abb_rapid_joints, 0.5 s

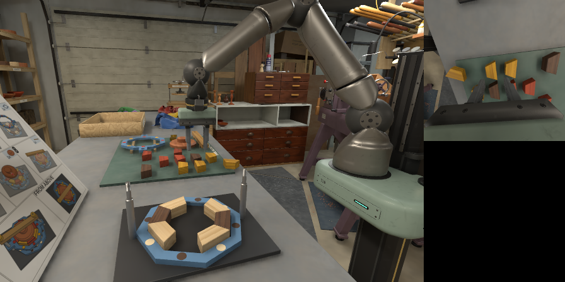R joints 43 31 34 103 -24 53 -86, 524 -152 88, -1 -4 -100, 100 -2 -1, 42. Torso joints 520. Base. Camera 646 517 293, -24 -93 -27, -97 24 1
MoveAbsJ [42.7,31.0,34.5,102.9,-24.1,53.5,-86.0], vmax, fine, tool0;
g_MoveTo 42.0;
Set_torso [520.2];
Set_base [0.0,0.0,0.0];

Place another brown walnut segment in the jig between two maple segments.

MoveAbsJ [50.8,34.9,35.9,100.4,-25.0,52.8,-96.8], vmax, fine, tool0;
Set_torso [521.4];
Set_base [0.0,0.1,0.0];
